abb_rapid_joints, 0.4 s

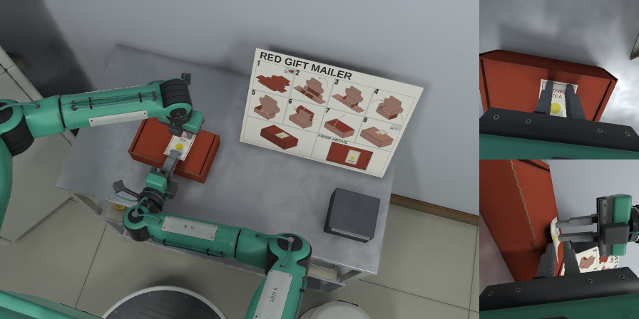R joints 52 7 -99 97 -26 -96 8, 570 83 88, 98 -3 -22, 22 0 98, 14. L joints 76 22 -91 80 78 -81 57, 649 83 80, 1 0 -100, -3 -100 0, 20. Torso joints 679. Base. Camera 205 -214 1263, 33 10 -94, 31 -95 1
T_ROB_R: MoveAbsJ [52.0,6.6,-98.6,96.6,-26.0,-95.6,8.0], vmax, fine, tool0;
T_ROB_R: g_MoveTo 14.2;
T_ROB_L: MoveAbsJ [75.9,22.4,-90.8,79.9,77.7,-81.4,56.8], vmax, fine, tool0;
T_ROB_L: g_MoveTo 20.5;
Set_torso [679.0];
Set_base [0.0,0.0,0.0];

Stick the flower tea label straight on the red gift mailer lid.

T_ROB_R: MoveAbsJ [51.7,6.5,-99.5,99.6,-26.5,-98.9,7.5], vmax, fine, tool0;
T_ROB_L: MoveAbsJ [75.7,22.3,-90.8,79.5,77.7,-81.2,56.5], vmax, fine, tool0;
T_ROB_L: g_MoveTo 20.4;
